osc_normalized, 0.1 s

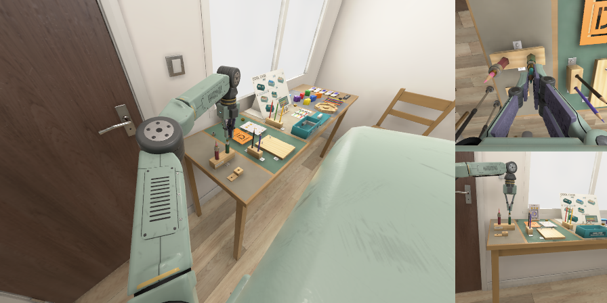R 621 -524 155, 0 0 -100, -19 -98 0, 6. Base. Camera 213 -64 552, 52 -58 -63, -75 -67 0

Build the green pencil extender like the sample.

[0.002, 0.000, -0.033, 0.000, 0.000, 0.000, 1.00, 0.000, 0.000, 0.000]
